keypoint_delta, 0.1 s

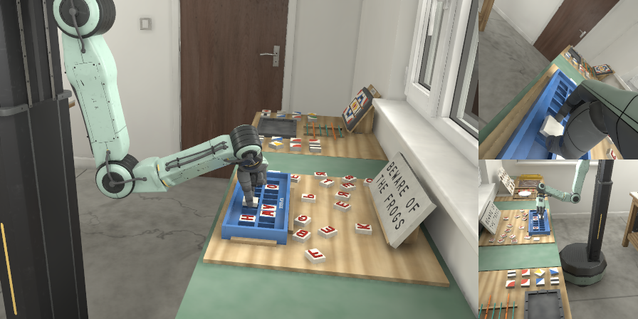R 53 550 1229, 13 99 10, 13 -12 98, 17, tips 20 31 148, 21 79 150, 8 54 75, -14 51 67. Base. Camera 614, 1 33 94, 100 -3 0

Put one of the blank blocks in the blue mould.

R501499500499499515495503485t501509498i501491498m500499501r500500500
